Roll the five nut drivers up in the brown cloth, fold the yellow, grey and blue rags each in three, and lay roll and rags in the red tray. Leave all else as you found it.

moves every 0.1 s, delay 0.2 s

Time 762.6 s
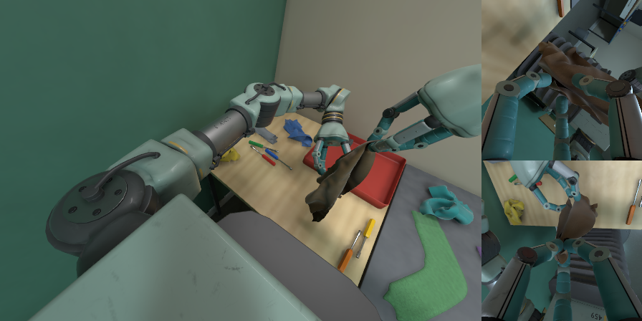C551 R568555306473593526512530405002t500494648i507507648m493508647e622518235 L566600320483550415580457458032t500524646i521488647m479488647e512558343

hold
hold
hold
hold
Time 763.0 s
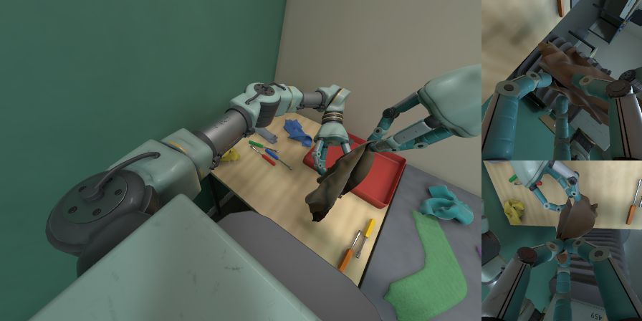C551 R568555306473593526512530405002t500494648i507507648m493508647e622518235 L566600320483550415580457458032t500524646i521488647m479488647e512558343

hold
hold
hold
hold
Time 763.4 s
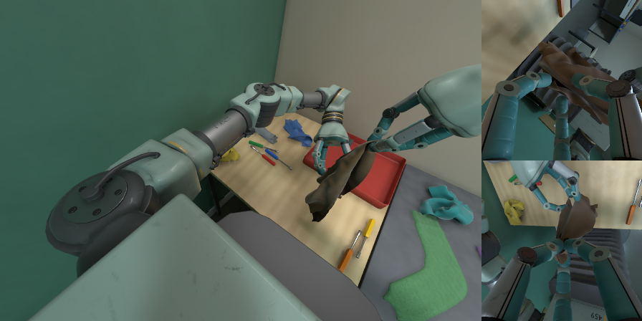C551 R568555306473593526512530405002t500494648i507507648m493508647e622518235 L566600320483550415580457458032t500524646i521488647m479488647e512558343

hold
hold
hold
hold
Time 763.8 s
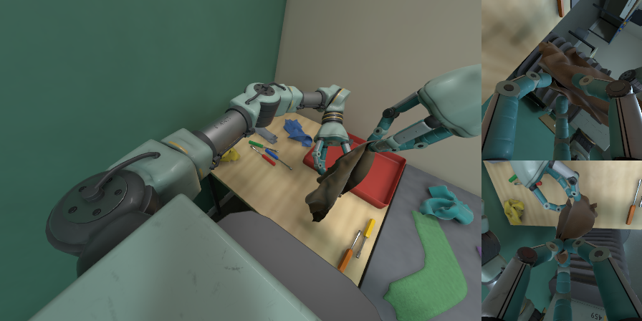C551 R568555306473593526512530405002t500494648i507507648m493508647e622518235 L566600320483550415580457458032t500524646i521488647m479488647e512558343

hold
hold
hold
hold
hold
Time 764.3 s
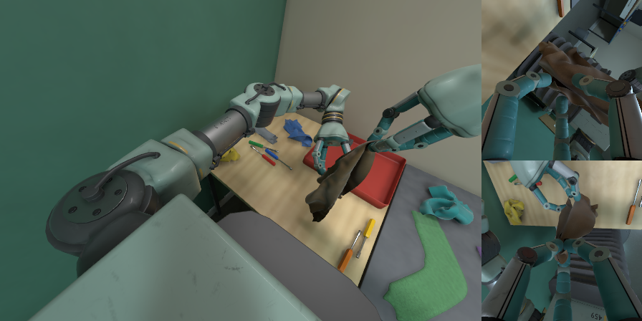C551 R568555306473593526512530405002t500494648i507507648m493508647e622518235 L566600320483550415580457458032t500524646i521488647m479488647e512558343

hold
hold
hold
hold
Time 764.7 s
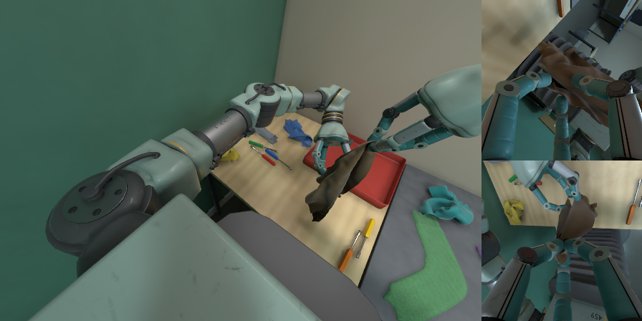C551 R568555306473593526512530405002t500494648i507507648m493508647e622518235 L566600320483550415580457458032t500524646i521488647m479488647e512558343

hold
hold
hold
hold
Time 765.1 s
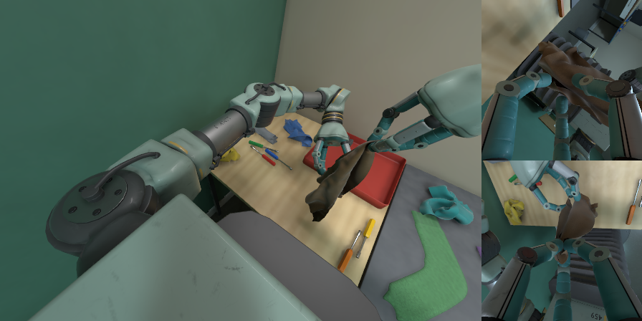C551 R568555306473593526512530405002t500494648i507507648m493508647e622518235 L566600320483550415580457458032t500524646i521488647m479488647e512558343

hold
hold
hold
hold
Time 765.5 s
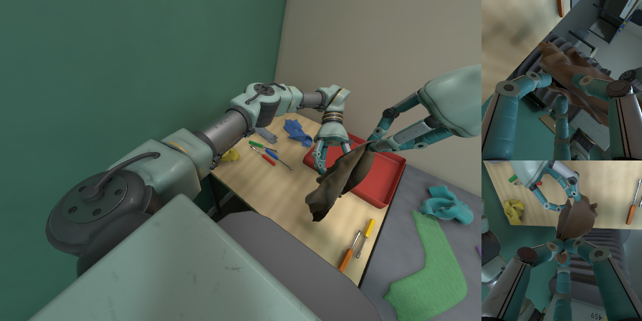C551 R568555306473593526512530405002t500494648i507507648m493508647e622518235 L566600320483550415580457458032t500524646i521488647m479488647e512558343

hold
hold
hold
hold
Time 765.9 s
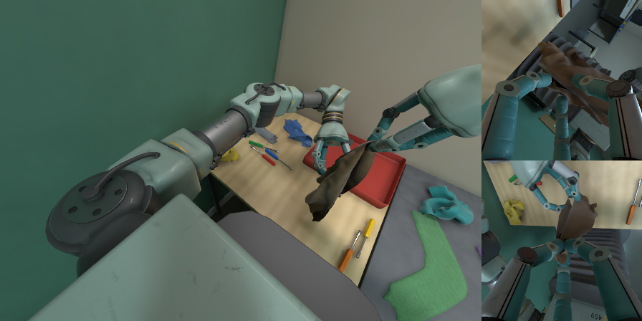C551 R568555306473593526512530405002t500494648i507507648m493508647e622518235 L566600320483550415580457458032t500524646i521488647m479488647e512558343

hold
hold
hold
hold
hold
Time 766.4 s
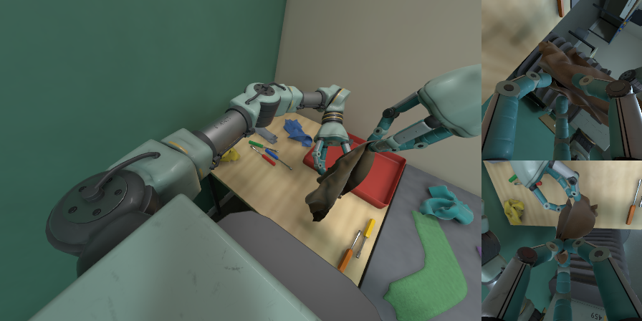C551 R568555306473593526512530405002t500494648i507507648m493508647e622518235 L566600320483550415580457458032t500524646i521488647m479488647e512558343

hold
hold
hold
hold
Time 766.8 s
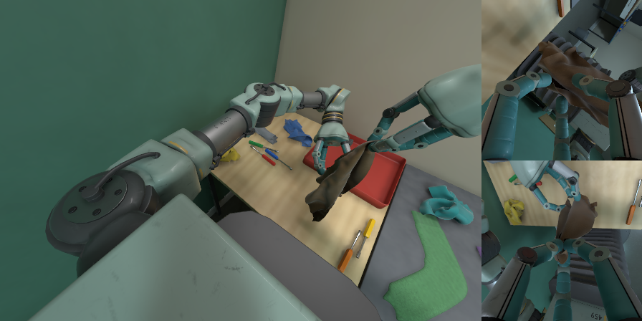C551 R568555306473593526512530405002t500494648i507507648m493508647e622518235 L566600320483550415580457458032t500524646i521488647m479488647e512558343

hold
hold
hold
hold
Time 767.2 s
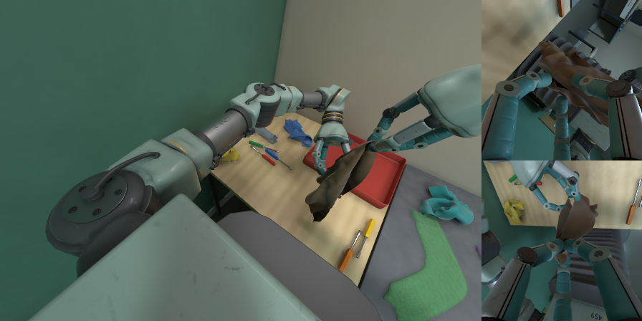C551 R568555306473593526512530405002t500494648i507507648m493508647e622518235 L566600320483550415580457458032t500524646i521488647m479488647e512558343

hold
hold
hold
hold
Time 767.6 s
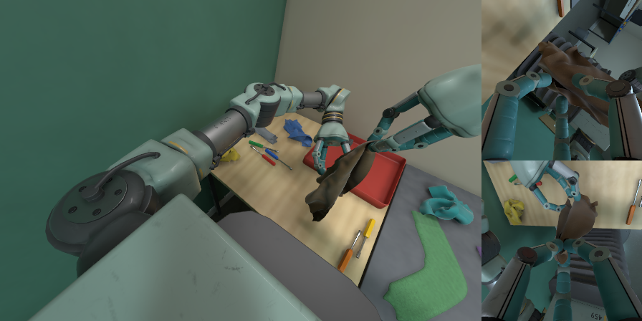C551 R568555306473593526512530405002t500494648i507507648m493508647e622518235 L566600320483550415580457458032t500524646i521488647m479488647e512558343

hold
hold
hold
hold
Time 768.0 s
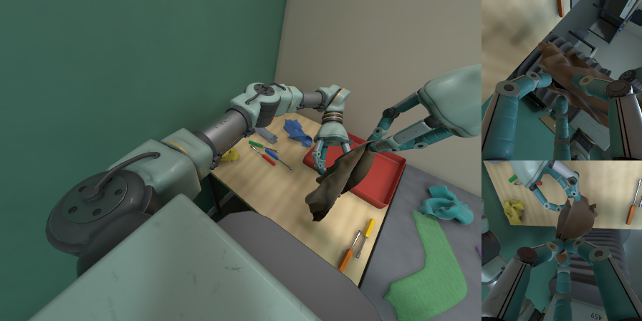C551 R568555306473593526512530405002t500494648i507507648m493508647e622518235 L566600320483550415580457458032t500524646i521488647m479488647e512558343

hold
hold
hold
hold
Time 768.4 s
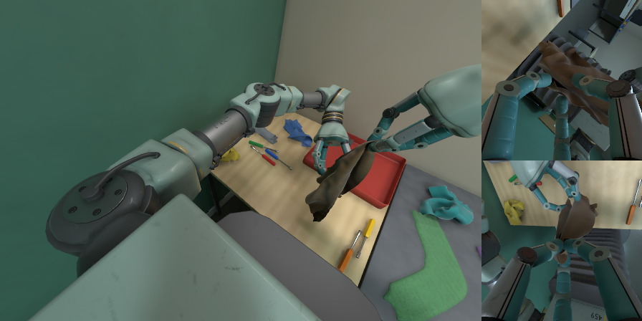C551 R568555306473593526512530405002t500494648i507507648m493508647e622518235 L566600320483550415580457458032t500524646i521488647m479488647e512558343

hold
hold
hold
hold
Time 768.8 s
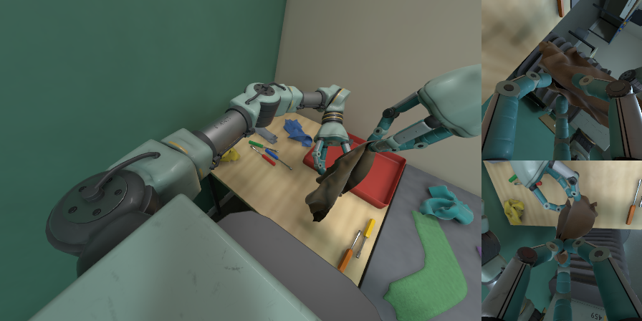C551 R568555306473593526512530405002t500494648i507507648m493508647e622518235 L566600320483550415580457458032t500524646i521488647m479488647e512558343

hold
hold
hold
hold
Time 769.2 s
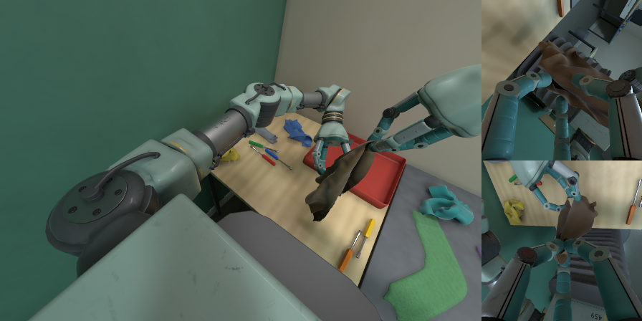C551 R568555306473593526512530405002t500494648i507507648m493508647e622518235 L566600320483550415580457458032t500524646i521488647m479488647e512558343

Lt500498500i498501500m503502500
Lt500496500i496503500m505503500
Lt500496500i496503500
Lt500496501i495503500m505503500
Lt500496501i495502500m505503500
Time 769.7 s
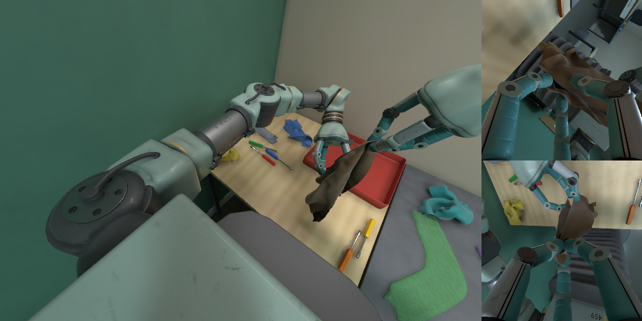C551 R568555306473593526512530405002t500494648i507507648m493508647e622518235 L566600320483550415580457458026t500521646i519489647m482490647e512558343

Lt500495500i495502500m505503500
Lt500494500i495503500m505503500
Lt500494500i495503500m505503500
Lt500495500i495503500m505503500
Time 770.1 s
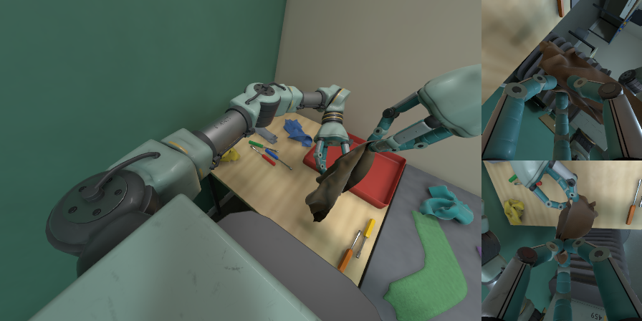C551 R568555306473593526512530405002t500494648i507507648m493508647e622518235 L566600320483550415580457458015t500516647i513492647m487493647e512558343

Lt500494499i495503499m506503499
Lt500494499i495503499m506503499
Lt500494500i495503500m506503499
Lt500495500i495503500m507504499
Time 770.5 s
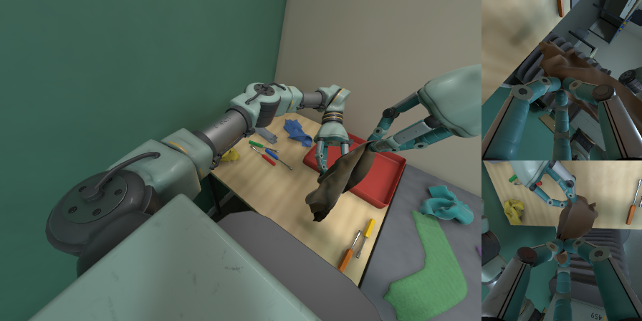C551 R568555306473593526512530405002t500494648i507507648m493508647e622518235 L566600320483550415580457458004t500510647i509495647m492495648e512558343

Lt500493499i493503499m503502498
Lt500497498
Lt500492496i490505495m511506494
Lt500490494i487508491m517510491
Lt500487493i484510489m521511488
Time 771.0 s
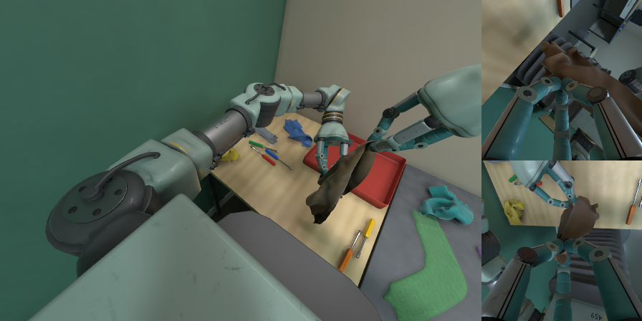C551 R568555306473593526512530405002t500494648i507507648m493508647e622518235 L566600320483550415580457458002t500507648i507495649m490495649e512558343

hold
hold
hold
hold
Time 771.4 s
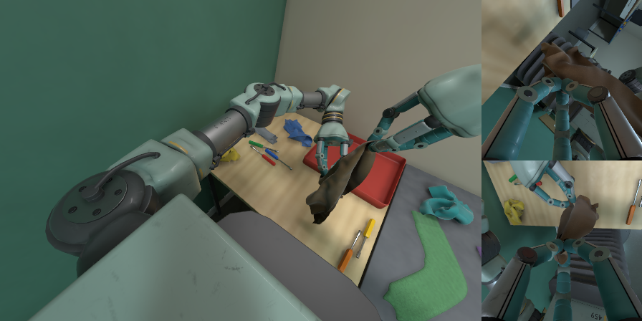C551 R568555306473593526512530405002t500494648i507507648m493508647e622518235 L566600320483550415580457458000t500507648i507497648m491496649e512558343

hold
hold
hold
hold
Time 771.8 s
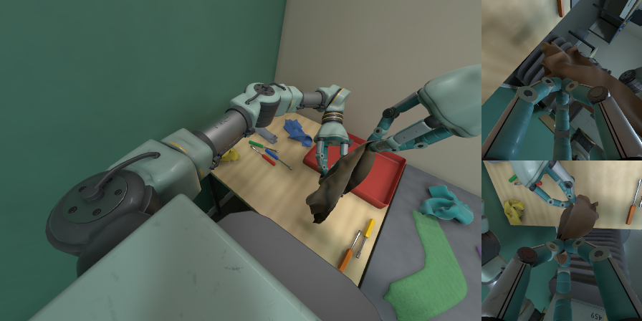C551 R568555306473593526512530405001t500494648i507507648m493508647e622518235 L566600320483550415580457458000t500506648i507497648m491496649e512558343

L497498497
L496498497
hold
hold
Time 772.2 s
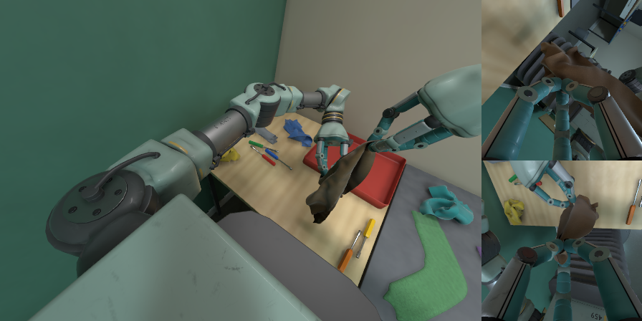C551 R568555306473593526512530405002t500494648i507507648m493508647e622518235 L566600320483550415580457458000t500506648i507497648m491496649e512558343

hold
hold
hold
hold
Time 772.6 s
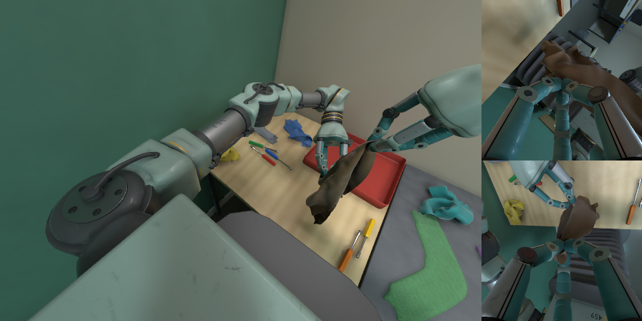C551 R568555306473593526512530405002t500494648i507507648m493508647e622518235 L566600320483550415580457458000t500506648i507497648m491496649e511558343

hold
hold
hold
hold
L498499497
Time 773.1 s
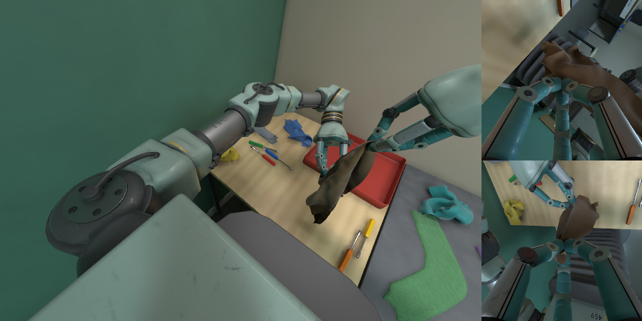C551 R568555306473593526512530405002t500494648i507507648m493508647e622518235 L566600320483550415580457458000t500506648i507497648m491496649e511558343

hold
hold
hold
hold
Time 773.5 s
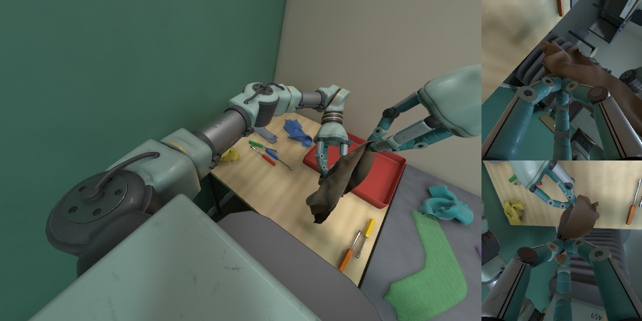C551 R568555306473593526512530405001t500494648i507507648m493508647e622518235 L566600320483550415580457458000t500506648i507497648m491496649e511558343

hold
hold
hold
hold
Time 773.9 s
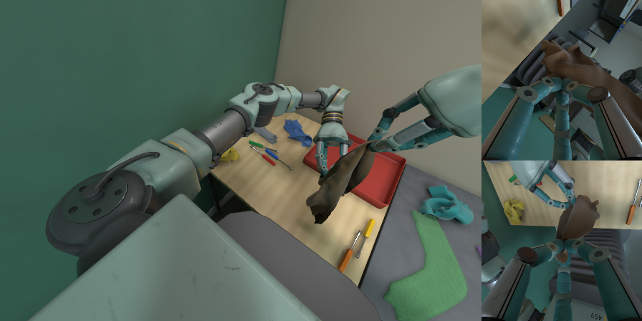C551 R568555306473593526512530405001t500494648i507507648m494508647e622518235 L566600320483550415580457458000t500507648i507497648m491496649e511558343

hold
hold
hold
hold
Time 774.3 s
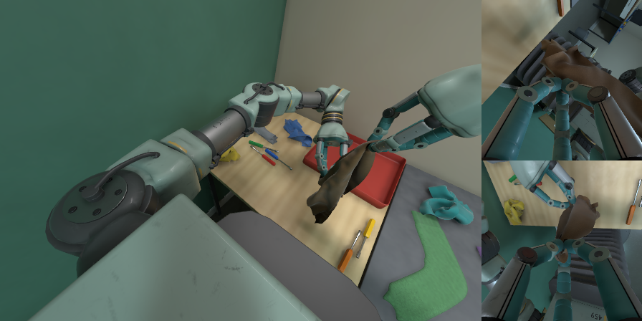C551 R568555306473593526512530405001t500494648i507507648m494508647e622518235 L566600320483550415580457458000t500506648i507497648m491496649e511558343

hold
hold
hold
hold
hold
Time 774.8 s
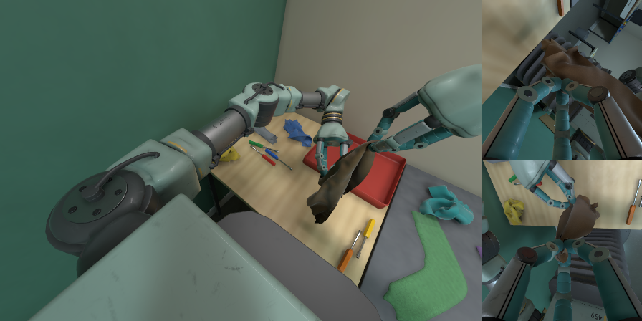C551 R568555306473593526512530405001t500494648i506507648m494508647e622518235 L566600320483550415580457458000t500506648i507497648m491496649e511558343

hold
hold
hold
hold
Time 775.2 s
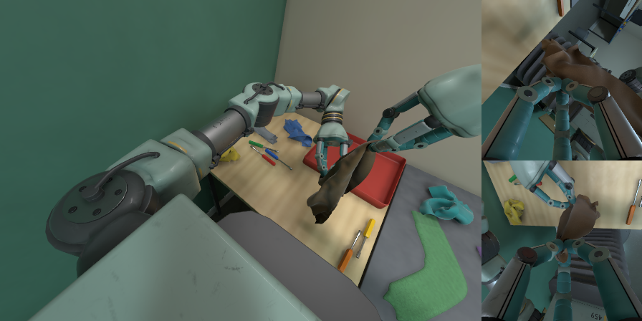C551 R568555306473593526512530405001t500494648i506507648m494508647e622518235 L566600320483550415580457458000t500506648i507497648m491496649e511558343

hold
hold
hold
hold
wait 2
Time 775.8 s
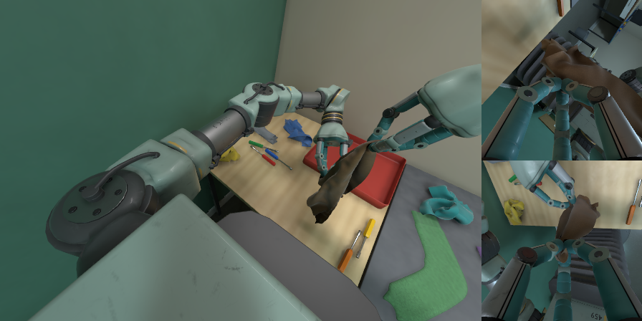C551 R568555306473593526512530405001t500494648i506507648m494508647e622518235 L566600320483550415580457458000t500506648i507497648m491496649e511558343

hold
hold
hold
hold
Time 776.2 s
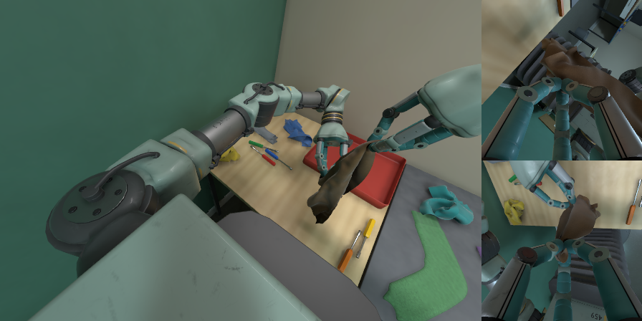C551 R568555306473593526512530405001t500494648i506507648m494508647e622518235 L566600320483550415580457458000t500506648i507497648m491496649e511558343

hold
hold
hold
hold
hold
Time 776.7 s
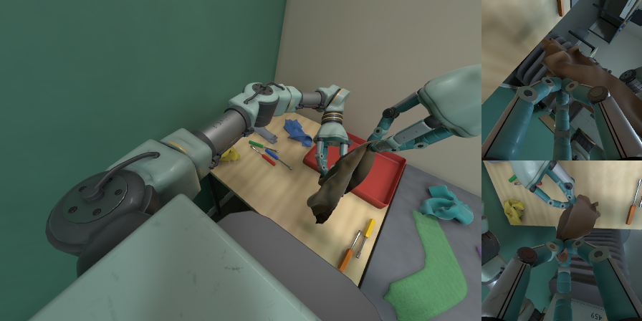C551 R568555306473593526512530405001t500494648i506507648m494508647e622518235 L566600320483550415580457458000t500506648i507497648m491496649e511558343

hold
hold
hold
hold
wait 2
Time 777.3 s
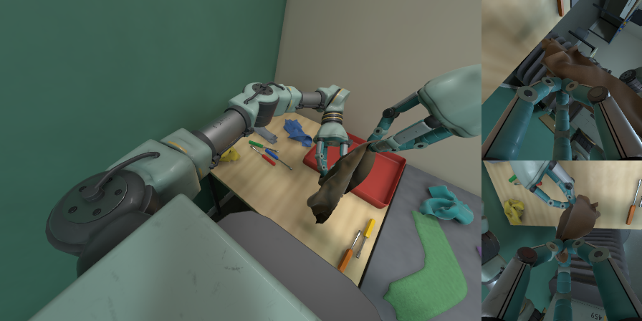C551 R568555306473593526512530405001t500494648i506507648m494508647e622518235 L566600320483550415580457458000t500506648i507497648m491496649e511558343

hold
hold
hold
hold
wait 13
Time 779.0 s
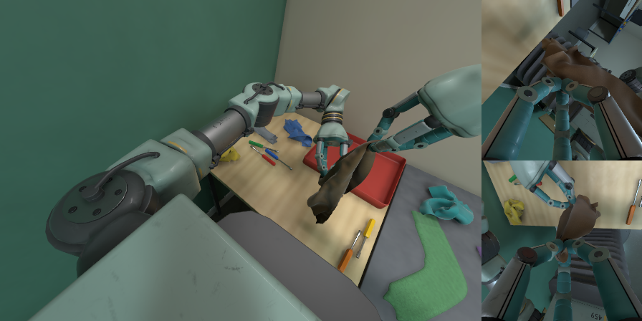C551 R568555306473593526512530405001t500494648i506507648m494508647e622518235 L566600320483550415580457458000t500506648i507497648m491496649e511558343

hold
hold
hold
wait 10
R501501496500499500500 L494496500502498498500
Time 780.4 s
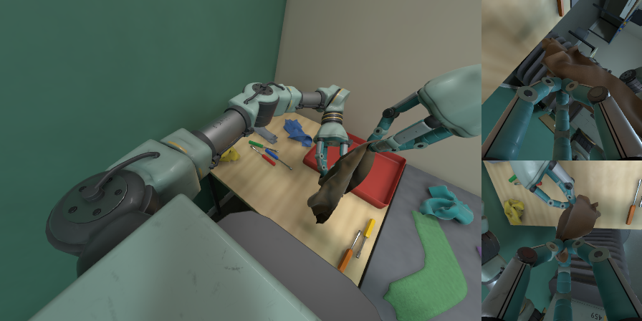C551 R568555306473593526512530405001t500494648i506507648m494508647e622518235 L566600320483550415580457458000t500506648i507497648m491496649e511558343

R502503493 L491492501505496496500
R505507489501497499500 L485487504509494493500
R505509486501496499500 L483484504511493491500
R507510484501496499500 L481481504513491490500
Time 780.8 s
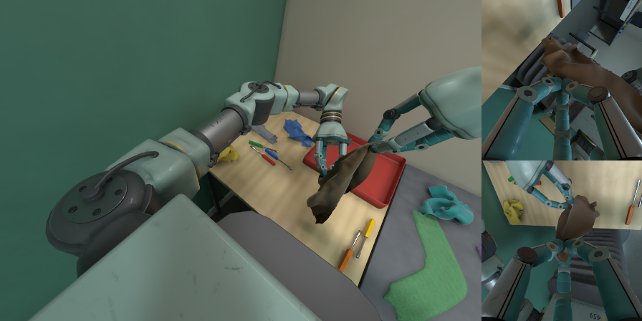C551 R569556305473593526512530405001t500494648i506507648m494508647e623518234 L565599321486552416580456459000t500507648i507497648m491496649e507558346

R507511483501496499500 L481480502514491491500
R508511483501496498500 L481479499515490493500
R507512483500496498500 L482479497515491495500
R507511484500496498500 L483479494515490496500
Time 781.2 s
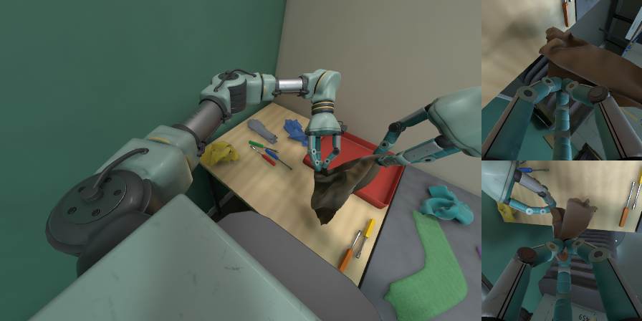C551 R572560300473593526517531407001t500494648i506507648m494508647e626521229 L560594322500566425579454460000t500507648i507497648m491496649e490555354

R506511484500495498500 L483479493515491497500
R506511485500495498500 L483479492516491497500
R505511484500496498500 L483480492516491498500
R505511484500496498500 L483480491515491498500
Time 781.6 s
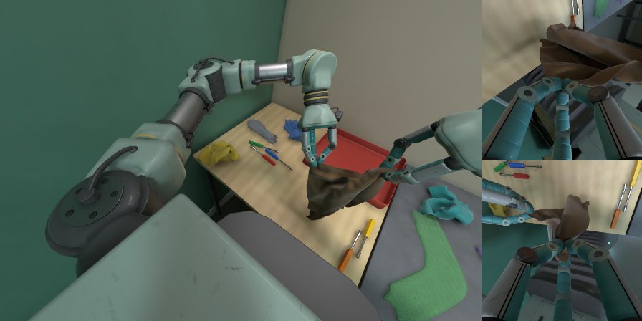C551 R575564295474593525523531408001t500494648i506507648m494508647e629524224 L554587322512579439581457461000t500507648i507497648m491496649e476549357

R506511484501496498500 L483480492515491498500
R506511485501496498500 L483480491515491498500
R506511486501496499500 L484480492515491498500
R504509488500497499500 L487484493512492499500
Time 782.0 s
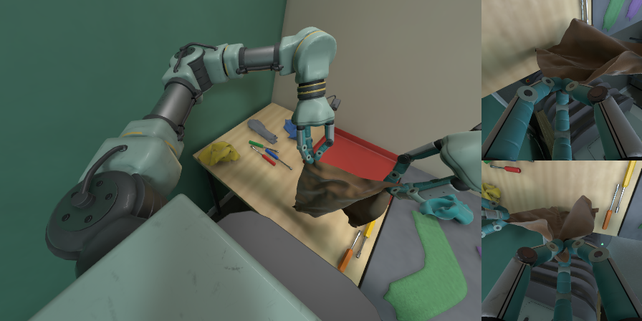C551 R577569290474594524529531409001t500494648i506507648m494508647e631526219 L548581319520588458585462462000t500507648i507497648m491496649e468542357

R503506490500498499500 L490488495509494499500
L495493497505497500500
L497496498
hold
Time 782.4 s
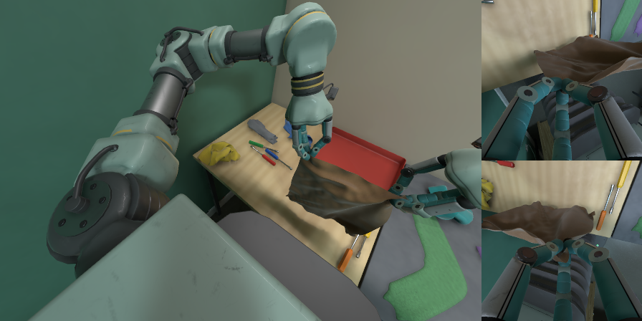C550 R579573286475594523533531411001t500494648i506507648m494508647e633529215 L544575318526593475588467465000t500507648i507497648m491496649e464535357

R499499499
R499499499500499500500
hold
hold
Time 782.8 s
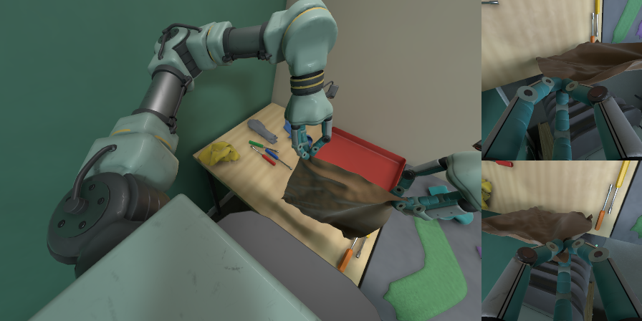C551 R579573285475594523533531411001t500494648i506507648m494508647e633529214 L543574318526594477588467466000t500507648i507497648m491496649e464534357

hold
hold
hold
L501499500
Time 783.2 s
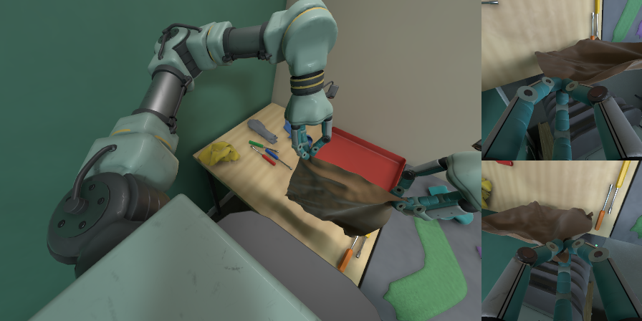C551 R579573285475594523534531411001t500494648i506507648m494508647e633529214 L543574318526594477588467465000t500507648i507497648m491496649e464534357

hold
hold
hold
hold
